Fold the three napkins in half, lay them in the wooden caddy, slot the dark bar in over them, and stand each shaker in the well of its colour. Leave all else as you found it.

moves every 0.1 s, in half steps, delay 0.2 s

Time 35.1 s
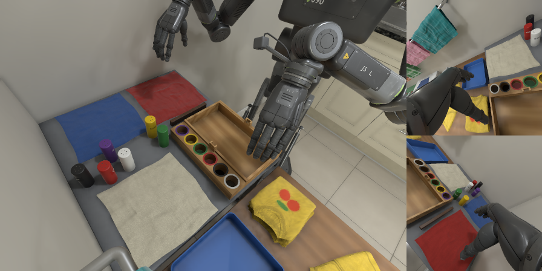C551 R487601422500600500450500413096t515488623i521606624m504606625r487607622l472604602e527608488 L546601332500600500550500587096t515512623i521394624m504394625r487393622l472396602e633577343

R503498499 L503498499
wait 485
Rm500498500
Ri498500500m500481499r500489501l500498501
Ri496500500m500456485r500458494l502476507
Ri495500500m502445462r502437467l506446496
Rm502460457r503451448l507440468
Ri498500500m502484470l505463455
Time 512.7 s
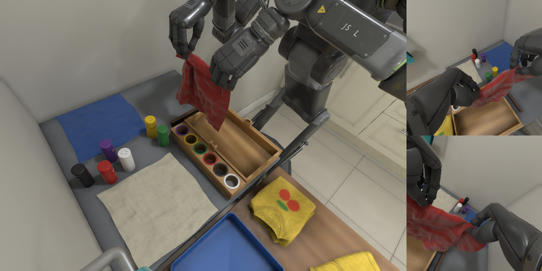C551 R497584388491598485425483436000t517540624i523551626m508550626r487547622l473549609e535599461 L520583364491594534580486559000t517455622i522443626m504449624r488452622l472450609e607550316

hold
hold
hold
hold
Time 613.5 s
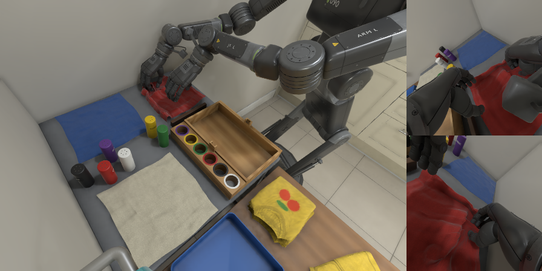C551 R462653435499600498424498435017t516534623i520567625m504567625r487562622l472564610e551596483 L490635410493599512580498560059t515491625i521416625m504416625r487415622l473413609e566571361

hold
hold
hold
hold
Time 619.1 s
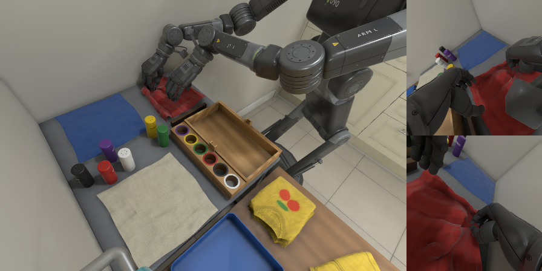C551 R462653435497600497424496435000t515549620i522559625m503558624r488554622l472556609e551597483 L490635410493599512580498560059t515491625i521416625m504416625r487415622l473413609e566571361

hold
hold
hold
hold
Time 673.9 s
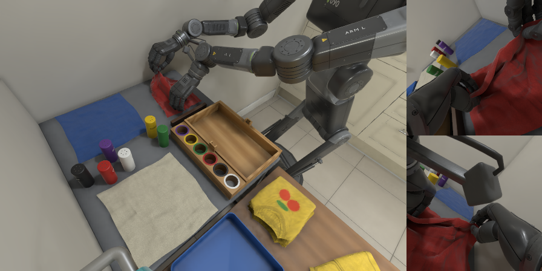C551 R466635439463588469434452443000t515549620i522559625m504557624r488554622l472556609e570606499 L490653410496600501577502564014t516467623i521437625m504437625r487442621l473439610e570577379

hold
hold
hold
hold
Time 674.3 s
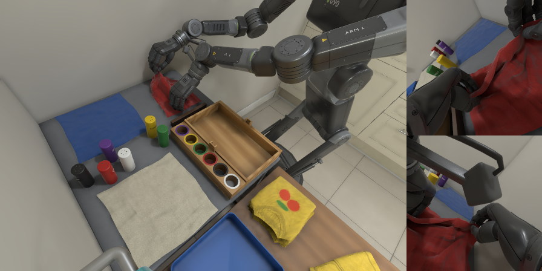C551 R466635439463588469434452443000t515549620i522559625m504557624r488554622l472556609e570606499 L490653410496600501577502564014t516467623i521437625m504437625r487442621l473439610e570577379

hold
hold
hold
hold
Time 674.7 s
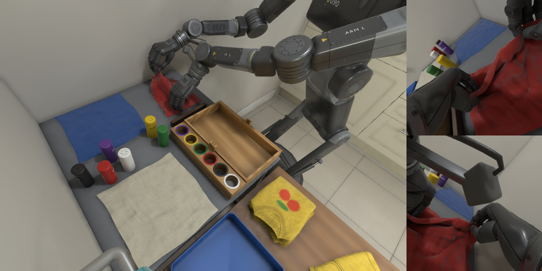C551 R466635439463588469434452443000t515549620i522559625m504557624r488554622l472556609e570606499 L490653410496600501577502564014t516467623i521437625m504437625r487442621l473439610e570577379

hold
hold
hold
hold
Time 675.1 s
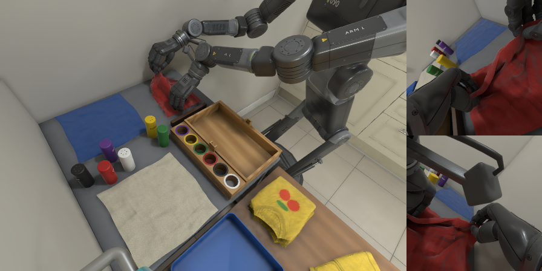C551 R466635439463588469434452443000t515549620i522559625m504557624r488554622l472556609e570606499 L490653410496600501577502564014t516467623i521437625m504437625r487442621l473439610e570577379

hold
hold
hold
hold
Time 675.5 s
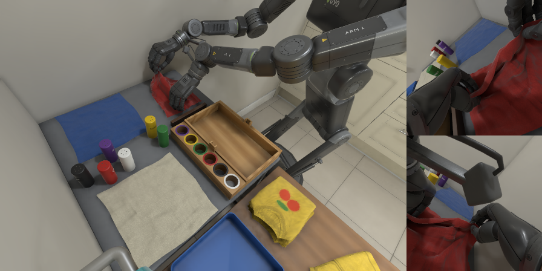C551 R466635439463588469434452443000t515549620i522559625m504557624r488554622l472556609e570606499 L490653410496600501577502564014t516467623i521437625m504437625r487442621l473439610e570577379

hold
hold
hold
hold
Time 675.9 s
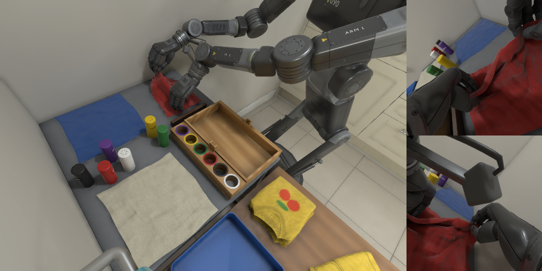C551 R466635439463588469434452443000t515549620i522559625m504557624r488554622l472556609e570606499 L490653410496600501577502564014t516467623i521437625m504437625r487442621l473439610e570577379

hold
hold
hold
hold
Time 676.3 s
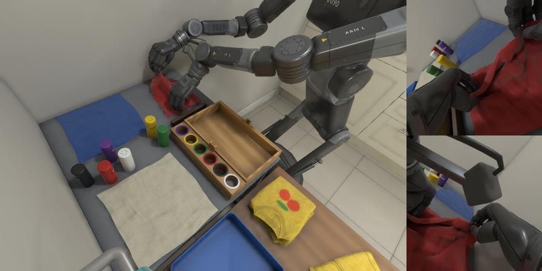C551 R466635439463588469434452443000t515549620i522559625m504557624r488554622l472556609e570606499 L490653410496600501577502564014t516467623i521437625m504437625r487442621l473439610e570577379

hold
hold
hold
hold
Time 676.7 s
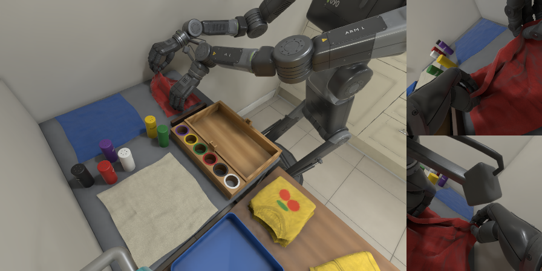C551 R466635439463588469434452443000t515549620i522559625m504557624r488554622l472556609e570606499 L490653410496600501577502564014t516467623i521437625m504437625r487442621l473439610e570577379

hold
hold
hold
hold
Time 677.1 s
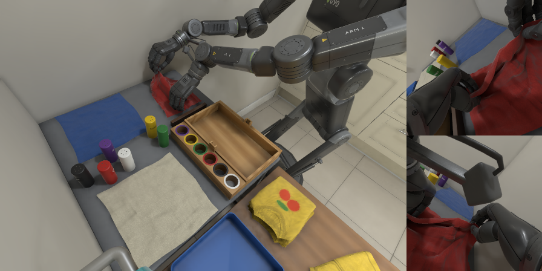C551 R466635439463588469434452443000t515549620i522559625m504557624r488554622l472556609e570606499 L490653410496600501577502564014t516467623i521437625m504437625r487442621l473439610e570577379

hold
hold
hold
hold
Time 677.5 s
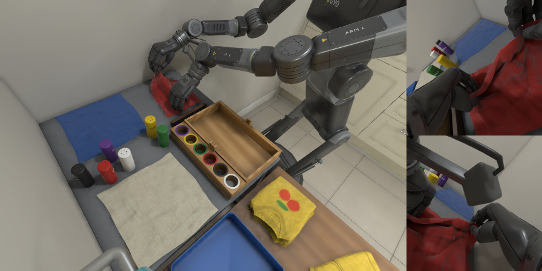C551 R466635439463588469434452443000t515549620i522559625m504557624r488554622l472556609e570606499 L490653410496600501577502564014t516467623i521437625m504437625r487442621l473439610e570577379

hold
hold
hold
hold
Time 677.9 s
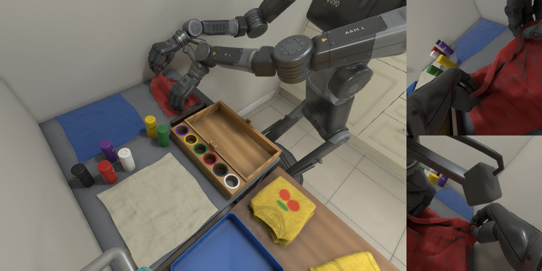C551 R466635439463588469434452443000t515549620i522559625m504557624r488554622l472556609e570606499 L490653410496600501577502564014t516467623i521437625m504437625r487442621l473439610e570577379

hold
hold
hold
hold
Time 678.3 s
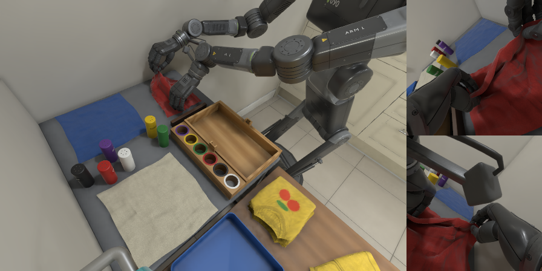C551 R466635439463588469434452443000t515549620i522559625m504557624r488554622l472556609e570606499 L490653410496600501577502564014t516467623i521437625m504437625r487442621l473439610e570577379

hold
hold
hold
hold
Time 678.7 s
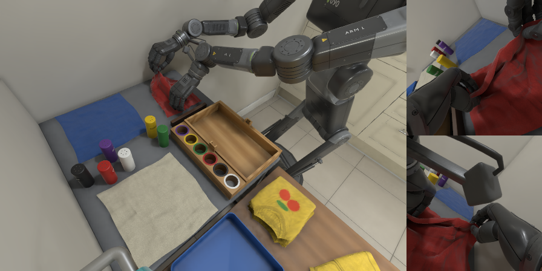C551 R466635439463588469434452443000t515549620i522559625m504557624r488554622l472556609e570606499 L490653410496600501577502564014t516467623i521437625m504437625r487442621l473439610e570577379

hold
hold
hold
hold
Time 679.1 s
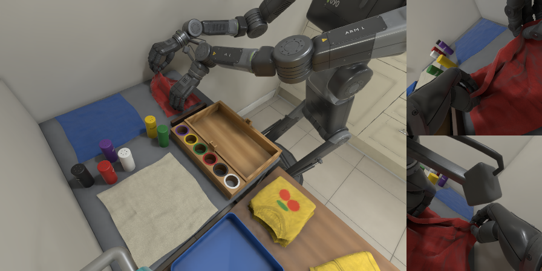C551 R466635439463588469434452443000t515549620i522559625m504557624r488554622l472556609e570606499 L490653410496600501577502564014t516467623i521437625m504437625r487442621l473439610e570577379

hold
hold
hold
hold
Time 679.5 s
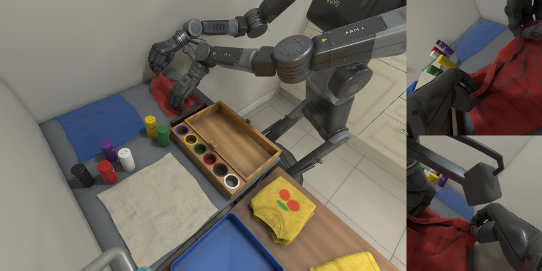C551 R466635439463588469434452443000t515549620i522559625m504557624r488554622l472556609e570606499 L490653410496600501577502564014t516467623i521437625m504437625r487442621l473439610e570577379

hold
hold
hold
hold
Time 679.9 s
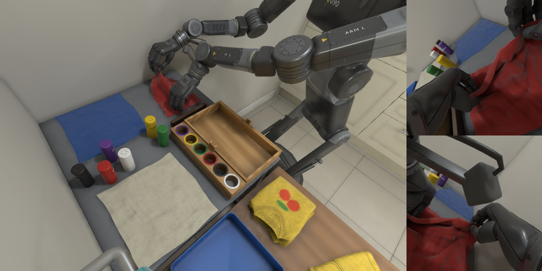C551 R466635439463588469434452443000t515549620i522559625m504557624r488554622l472556609e570606499 L490653410496600501577502564014t516467623i521437625m504437625r487442621l473439610e570577379

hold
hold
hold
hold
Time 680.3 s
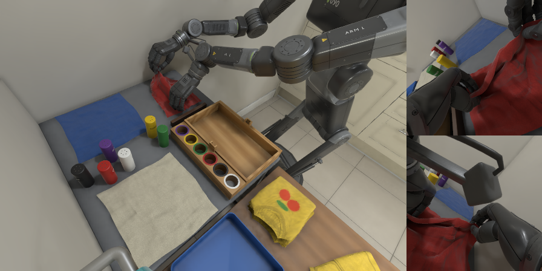C551 R466635439463588469434452443000t515549620i522559625m504557624r488554622l472556609e570606499 L490653410496600501577502564014t516467623i521437625m504437625r487442621l473439610e570577379

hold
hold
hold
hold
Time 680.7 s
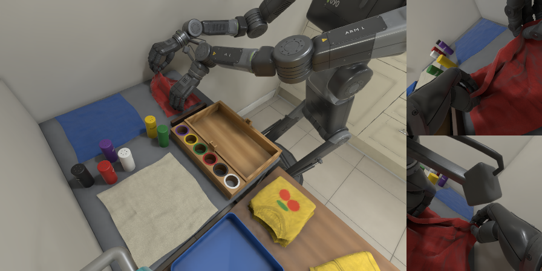C551 R466635439463588469434452443000t515549620i522559625m504557624r488554622l472556609e570606499 L490653410496600501577502564014t516467623i521437625m504437625r487442621l473439610e570577379

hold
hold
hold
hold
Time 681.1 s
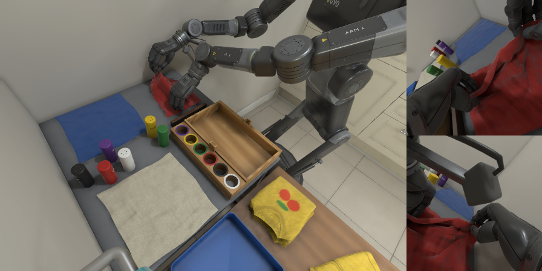C551 R466635439463588469434452443000t515549620i522559625m504557624r488554622l472556609e570606499 L490653410496600501577502564014t516467623i521437625m504437625r487442621l473439610e570577379

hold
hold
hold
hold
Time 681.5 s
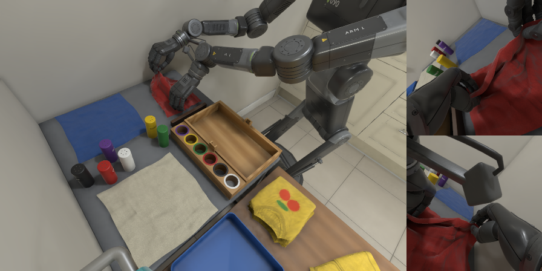C551 R466635439463588469434452443000t515549620i522559625m504557624r488554622l472556609e570606499 L490653410496600501577502564014t516467623i521437625m504437625r487442621l473439610e570577379

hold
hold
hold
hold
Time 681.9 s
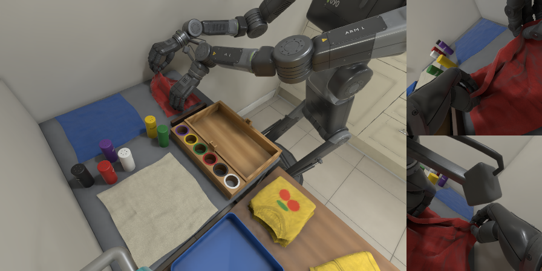C551 R466635439463588469434452443000t515549620i522559625m504557624r488554622l472556609e570606499 L490653410496600501577502564014t516467623i521437625m504437625r487442621l473439610e570577379

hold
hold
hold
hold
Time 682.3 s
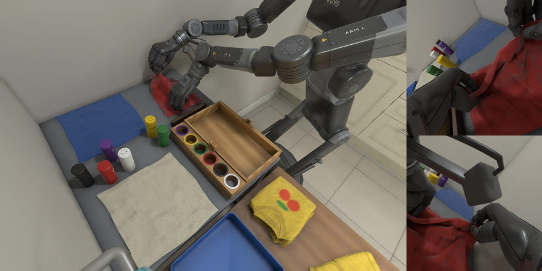C551 R466635439463588469434452443000t515549620i522559625m504557624r488554622l472556609e570606499 L490653410496600501577502564014t516467623i521437625m504437625r487442621l473439610e570577379

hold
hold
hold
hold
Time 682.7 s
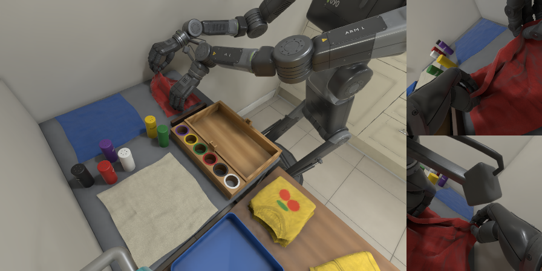C551 R466635439463588469434452443000t515549620i522559625m504557624r488554622l472556609e570606499 L490653410496600501577502564014t516467623i521437625m504437625r487442621l473439610e570577379

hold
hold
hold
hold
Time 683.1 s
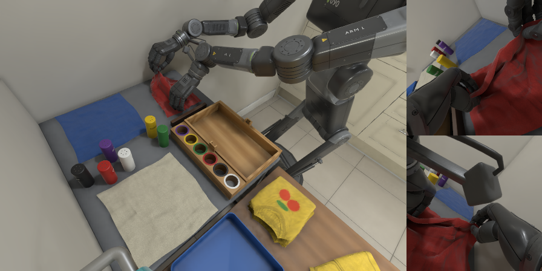C551 R466635439463588469434452443000t515549620i522559625m504557624r488554622l472556609e570606499 L490653410496600501577502564014t516467623i521437625m504437625r487442621l473439610e570577379

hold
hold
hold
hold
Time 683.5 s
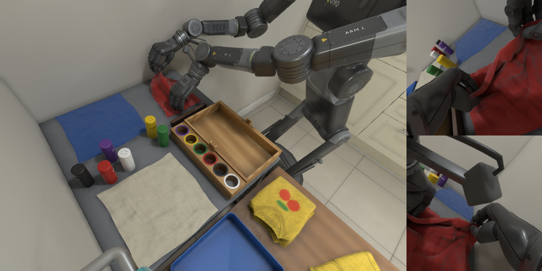C551 R466635439463588469434452443000t515549620i522559625m504557624r488554622l472556609e570606499 L490653410496600501577502564014t516467623i521437625m504437625r487442621l473439610e570577379

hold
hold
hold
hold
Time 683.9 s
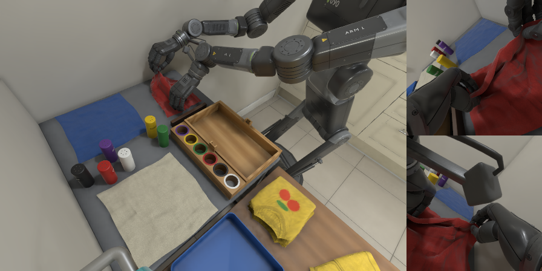C551 R466635439463588469434452443000t515549620i522559625m504557624r488554622l472556609e570606499 L490653410496600501577502564014t516467623i521437625m504437625r487442621l473439610e570577379

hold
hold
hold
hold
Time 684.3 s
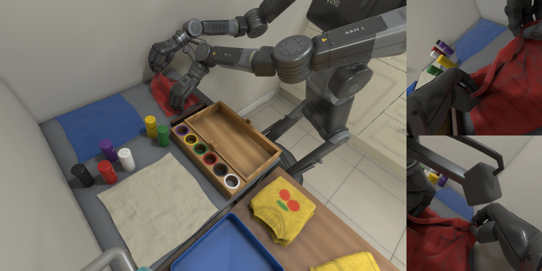C551 R466635439463588469434452443000t515549620i522559625m504557624r488554622l472556609e570606499 L490653410496600501577502564014t516467623i521437625m504437625r487442621l473439610e570577379

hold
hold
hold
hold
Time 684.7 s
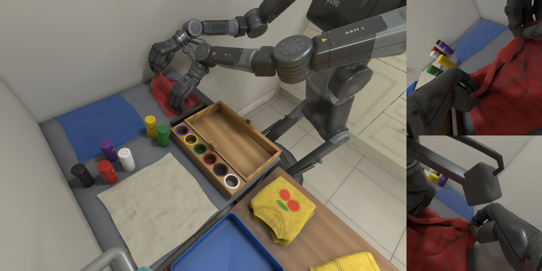C551 R466635439463588469434452443000t515549620i522559625m504557624r488554622l472556609e570606499 L490653410496600501577502564014t516467623i521437625m504437625r487442621l473439610e570577379

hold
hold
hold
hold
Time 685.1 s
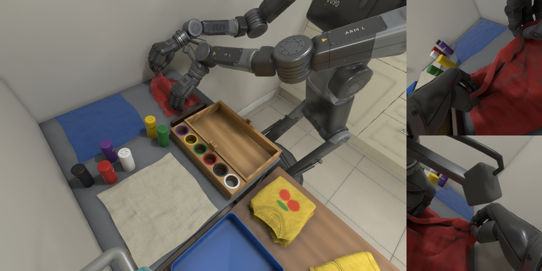C551 R466635439463588469434452443000t515549620i522559625m504557624r488554622l472556609e570606499 L490653410496600501577502564014t516467623i521437625m504437625r487442621l473439610e570577379

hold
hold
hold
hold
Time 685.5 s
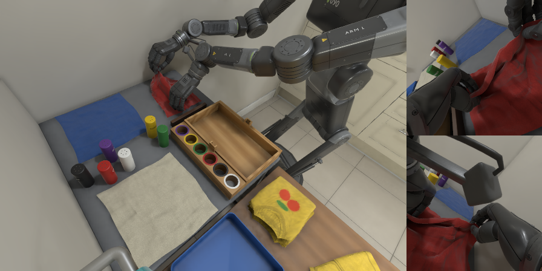C551 R466635439463588469434452443000t515549620i522559625m504557624r488554622l472556609e570606499 L490653410496600501577502564014t516467623i521437625m504437625r487442621l473439610e570577379

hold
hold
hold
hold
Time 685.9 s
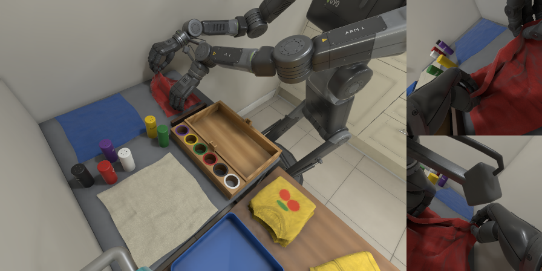C551 R466635439463588469434452443000t515549620i522559625m504557624r488554622l472556609e570606499 L490653410496600501577502564014t516467623i521437625m504437625r487442621l473439610e570577379

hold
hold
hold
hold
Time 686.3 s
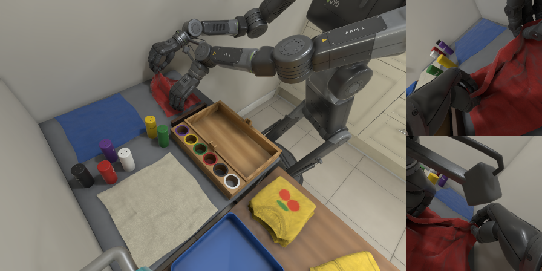C551 R466635439463588469434452443000t515549620i522559625m504557624r488554622l472556609e570606499 L490653410496600501577502564014t516467623i521437625m504437625r487442621l473439610e570577379

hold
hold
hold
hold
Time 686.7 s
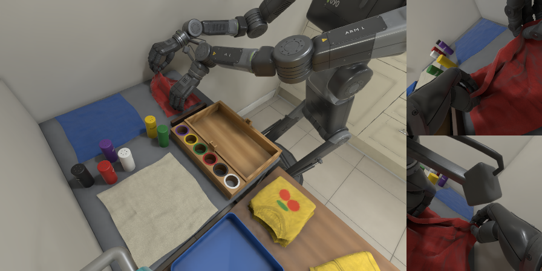C551 R466635439463588469434452443000t515549620i522559625m504557624r488554622l472556609e570606499 L490653410496600501577502564014t516467623i521437625m504437625r487442621l473439610e570577379

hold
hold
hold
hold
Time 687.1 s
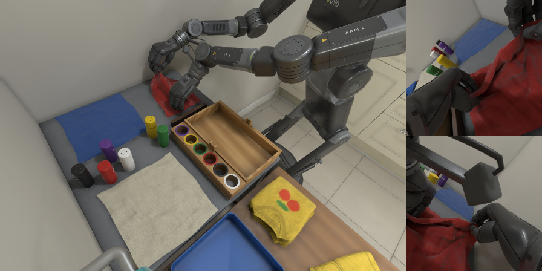C551 R466635439463588469434452443000t515549620i522559625m504557624r488554622l472556609e570606499 L490653410496600501577502564014t516467623i521437625m504437625r487442621l473439610e570577379

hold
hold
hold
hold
